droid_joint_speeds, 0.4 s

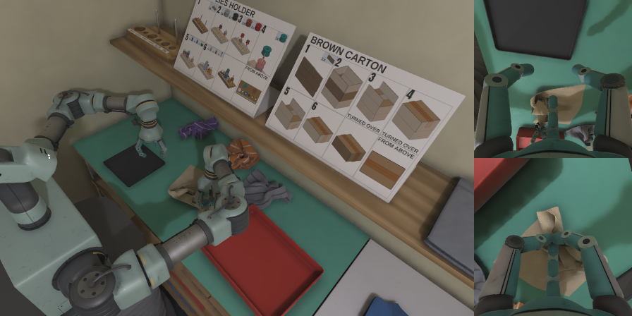R joints 90 12 -100 75 -109 106 98, 505 -39 56, -23 -2 -97, -33 94 6, 0, tips 0 -9 142, 7 2 142, -6 4 141. L joints 90 50 -87 102 -127 114 55, 497 277 119, 0 0 -100, 76 65 0, 70, tips 0 42 147, 37 -21 147, -37 -21 146. Torso joints 293. Base. Camera 47 -579 1043, 53 46 -71, 70 -71 6

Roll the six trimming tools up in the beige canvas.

[-0.06, -0.08, -0.05, -0.23, 0.03, 0.01, -0.16, 0.82, 0.000, 0.000, 0.000, 0.000, 0.000, 0.000, 0.000, 0.000, 0.000, 0.00, 0.00, 0.00, 0.00, 0.00, 0.00, 0.00, 0.51, 0.000, 0.000, 0.000, 0.000, 0.000, 0.000, 0.000, 0.000, 0.000, 0.000, 0.000, 0.000, 0.000]
